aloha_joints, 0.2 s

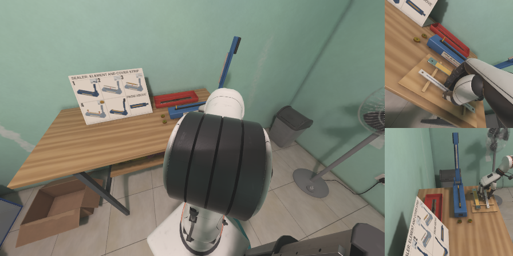R joints 59 -11 127 24 41 -68, 379 -348 32, 1 -1 -100, 90 -43 2, 11, tips 21 53 177, 30 86 179, 5 84 178, -13 49 91, -27 50 83. Torso joints 344. Base. Camera 1 99 566, 54 -49 -68, -68 -73 0
[1.025, -0.184, 2.218, 0.425, 0.719, -1.188, 0.08, 0.021, 0.053, 0.177, 0.030, 0.086, 0.179, 0.005, 0.084, 0.178, -0.013, 0.049, 0.091, -0.027, 0.050, 0.083, 0.344, 0.000, 0.000, 0.000]

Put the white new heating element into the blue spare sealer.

[1.025, -0.184, 2.219, 0.426, 0.717, -1.187, 0.00, 0.022, 0.074, 0.170, 0.030, 0.079, 0.177, 0.006, 0.076, 0.175, -0.013, 0.049, 0.090, -0.026, 0.051, 0.083, 0.344, 0.000, 0.000, 0.000]
